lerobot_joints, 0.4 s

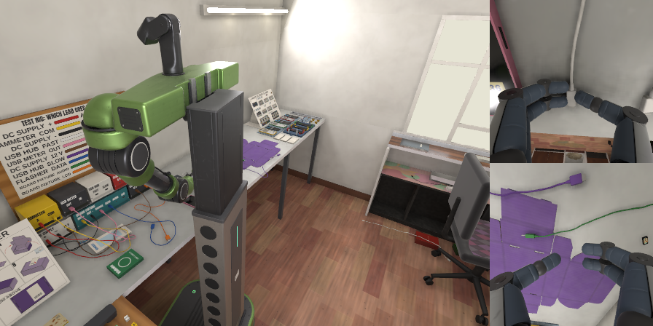R joints 71 48 42 -39 -98 -81, 219 -847 926, 0 0 -100, 99 12 0, 28, tips 0 -23 129, 12 22 130, -12 22 130. L joints -84 34 47 21 -48 148, 120 -409 798, -2 5 -100, -30 -95 -4, 7, tips 0 13 126, 12 -12 130, -12 -11 130. Torso joints 663. Base. Camera -449 709 1757, 28 -82 -50, -94 -33 2
{"right_j1.pos": 71.3, "right_j2.pos": 48.5, "right_j3.pos": 42.5, "right_j4.pos": -39.4, "right_j5.pos": -98.2, "right_j6.pos": -81.5, "right_grip.pos": 22, "right_thumb_x.pos": 0.0, "right_thumb_y.pos": -22.8, "right_thumb_z.pos": 129.3, "right_index_x.pos": 11.5, "right_index_y.pos": 22.2, "right_index_z.pos": 130.4, "right_middle_x.pos": -11.5, "right_middle_y.pos": 22.2, "right_middle_z.pos": 130.3, "left_j1.pos": -83.6, "left_j2.pos": 34.0, "left_j3.pos": 47.2, "left_j4.pos": 20.8, "left_j5.pos": -48.0, "left_j6.pos": 147.6, "left_grip.pos": 6, "left_thumb_x.pos": 0.0, "left_thumb_y.pos": 12.9, "left_thumb_z.pos": 126.3, "left_index_x.pos": 11.5, "left_index_y.pos": -12.0, "left_index_z.pos": 129.6, "left_middle_x.pos": -11.5, "left_middle_y.pos": -11.5, "left_middle_z.pos": 129.7, "t1.pos": 662.7, "forward.pos": 0.0, "left.pos": 0.0, "turn_left.pos": 0.0}

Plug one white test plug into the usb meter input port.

{"right_j1.pos": 71.4, "right_j2.pos": 48.4, "right_j3.pos": 42.6, "right_j4.pos": -39.4, "right_j5.pos": -98.3, "right_j6.pos": -81.5, "right_grip.pos": 22, "right_thumb_x.pos": 0.0, "right_thumb_y.pos": -22.8, "right_thumb_z.pos": 129.3, "right_index_x.pos": 11.5, "right_index_y.pos": 22.6, "right_index_z.pos": 130.4, "right_middle_x.pos": -11.5, "right_middle_y.pos": 22.3, "right_middle_z.pos": 130.4, "left_j1.pos": -83.6, "left_j2.pos": 32.0, "left_j3.pos": 54.7, "left_j4.pos": 19.2, "left_j5.pos": -52.8, "left_j6.pos": 150.0, "left_grip.pos": 0, "left_thumb_x.pos": 0.0, "left_thumb_y.pos": 10.4, "left_thumb_z.pos": 126.5, "left_index_x.pos": 11.5, "left_index_y.pos": -8.6, "left_index_z.pos": 128.8, "left_middle_x.pos": -11.5, "left_middle_y.pos": -8.0, "left_middle_z.pos": 128.1, "t1.pos": 662.8, "forward.pos": 0.2, "left.pos": -0.1, "turn_left.pos": 0.0}
